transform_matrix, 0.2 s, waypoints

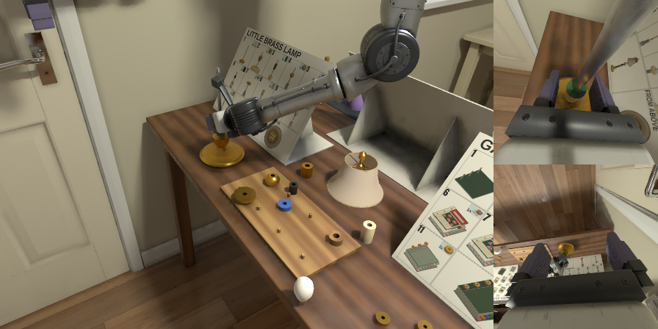R 633 -225 408, 0 0 -100, 0 -100 0, 94. L 283 -83 117, -1 -87 -49, -100 1 0, 51. Base. Camera 688 705 615, -43 -68 -59, -85 53 0
right matrix: 1.000 0.000 0.000 0.633 0.000 -1.000 0.000 -0.225 0.000 0.000 -1.000 0.408; gripper: 0.094
left matrix: -0.007 -1.000 -0.007 0.283 -0.486 0.010 -0.874 -0.083 0.874 -0.003 -0.486 0.117; gripper: 0.051
base: 0.000 0.000 0.000

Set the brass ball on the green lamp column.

left matrix: -0.007 -1.000 -0.007 0.283 -0.487 0.010 -0.874 -0.065 0.874 -0.003 -0.487 0.121
